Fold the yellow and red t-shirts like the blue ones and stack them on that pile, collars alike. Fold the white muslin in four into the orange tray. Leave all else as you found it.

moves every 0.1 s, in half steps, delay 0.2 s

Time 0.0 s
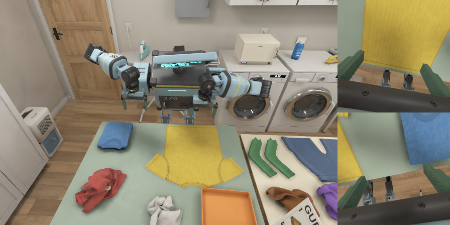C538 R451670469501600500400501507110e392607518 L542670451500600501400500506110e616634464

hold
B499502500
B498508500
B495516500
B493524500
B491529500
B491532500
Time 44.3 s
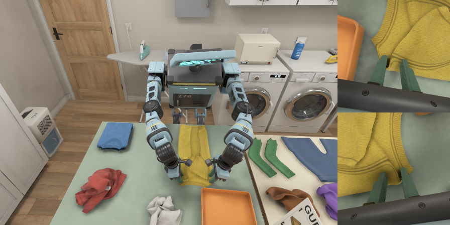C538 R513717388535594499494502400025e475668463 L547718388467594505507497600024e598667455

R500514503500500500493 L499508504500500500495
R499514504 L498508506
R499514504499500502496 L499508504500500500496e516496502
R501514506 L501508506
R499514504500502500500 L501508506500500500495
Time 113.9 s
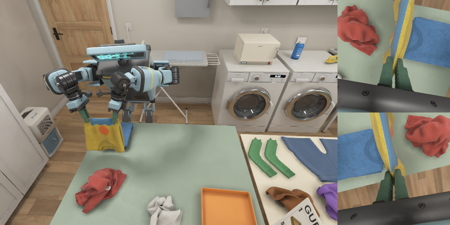C538 R396659433525595481494482402006e333636495 L428659431473595485506518598007e501627488

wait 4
R504512518497500500500 L502512517497500500500
R505524536493500499500 L505524536494502501500
R505530546493500499500 L506532548492502501500
R505530546493500499500 L505532546492500501500
R506534545494498501500 L503534545494500501500
R506536545494498501500 L503536545494500501500e533502510
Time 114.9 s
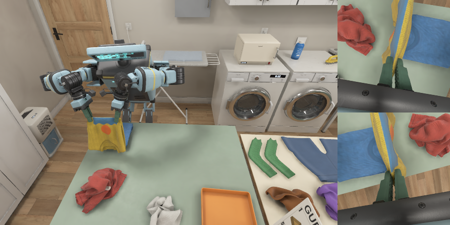C538 R397664441524594477493478403006e327639497 L429665439473594480507523597007e508628489

R503534545494500501500 L503536545494500501500e531500512
R503532545494500501500 L503534545494500501500e527500511
R504536544494498501500e475510513 L503536542
R505540542e479510511 L504540541497500500500
R504540541497500500500e483510509 L504540541496500499500
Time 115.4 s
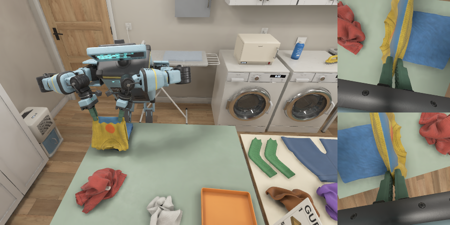C538 R398674453524593471493472404006e318643500 L430674451473593475506528596007e517628492

R504540541496500502500 L503540542496500499500
R504538541496500502500 L502538540496500499500
R504540541496500502500 L502542540496500499500
R504540541496498502500 L504540541496500499500
R503540538496498502500 L504540541
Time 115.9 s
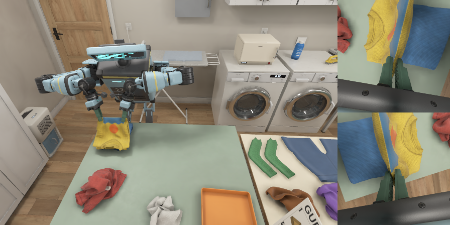C538 R398685464523592468493468405006e313646502 L430685462473592471507532595007e521630493

R503538535497500500500 L502538537497500500500
R504536534497500500500 L503536532e500502500
R503536532497500500500 L503536532497500500500
R503536532497500500500e497510500 L503536532e497502498
R503536532 L501536531497500500500e495510494
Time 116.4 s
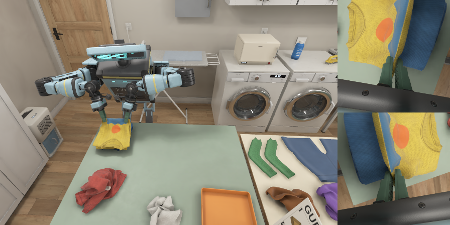C538 R399695474522591465494465406006e311650503 L431695471474591468507535594007e522632493

R504534531497498500500 L502534530e496516492
R504536531 L503536532
R502532530497500500500 L502532530497500500500
R501520518 L501522518
hold
